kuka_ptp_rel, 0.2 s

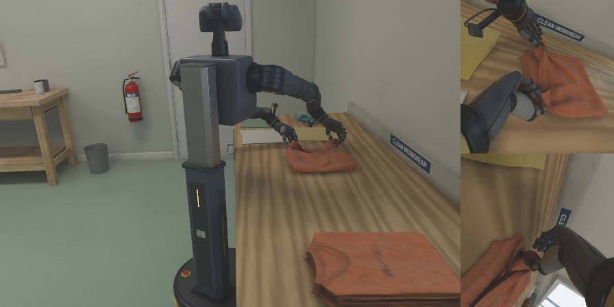R joints 72 10 -115 30 63 -96 53, 579 -345 853, -71 -44 -56, 64 -74 -23, 23, tips 15 28 124, 21 66 125, 4 66 125, -12 66 122, -27 68 109. L joints 50 11 -74 66 103 -49 6, 457 -137 856, -67 -47 -57, -67 71 20, 23, tips 15 -28 124, 21 -66 125, 4 -66 125, -12 -67 122, -27 -69 109. Torso joints 749. Base. Camera -1282 -903 1490, 79 52 -34, 54 -84 -4

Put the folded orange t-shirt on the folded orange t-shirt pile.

R: PTP_REL {A1 -0.10, A2 -0.40, A3 0.04, A4 -0.75, A5 -0.02, A6 0.08, A7 -0.35}
R: GRIP(31.2)
R: SET_thumb({thumb_x 0.1, thumb_y -2.0, thumb_z -0.2})
R: SET_index({index_x 0.0, index_y 3.2, index_z 0.0})
R: SET_middle({middle_x 0.0, middle_y 2.3, middle_z -0.1})
R: SET_ring({ring_x 0.0, ring_y 2.4, ring_z 0.0})
R: SET_little({little_x -0.6, little_y 3.1, little_z 0.0})
L: PTP_REL {A1 0.11, A2 -0.02, A3 0.15, A4 -0.24, A5 0.15, A6 -0.24, A7 -0.19}
L: GRIP(31.1)
L: SET_thumb({thumb_x -0.1, thumb_y 2.0, thumb_z 0.0})
L: SET_index({index_x 0.0, index_y -2.6, index_z 0.0})
L: SET_middle({middle_x 0.0, middle_y -2.5, middle_z 0.0})
L: SET_ring({ring_x 0.0, ring_y -2.2, ring_z 0.0})
L: SET_little({little_x 0.0, little_y -2.1, little_z 0.0})
